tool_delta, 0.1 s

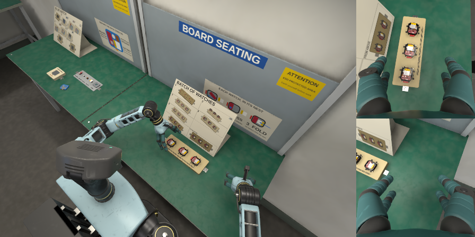R 283 906 311, 14 82 55, 97 1 -25, 87, tips 19 -52 131, 19 52 131, -19 52 131, -19 -52 131. L -38 945 550, 45 84 -30, -55 0 -83, 112, tips 19 65 131, 19 -65 131, -19 -65 131, -19 65 131. Base. Camera 1891, 0 81 59, 100 0 0

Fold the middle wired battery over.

R500500500500500500499t500500500i500500500m500500500r500501500 L514518485505504492500t500501500i500499500m500499500r500501500 B500500500
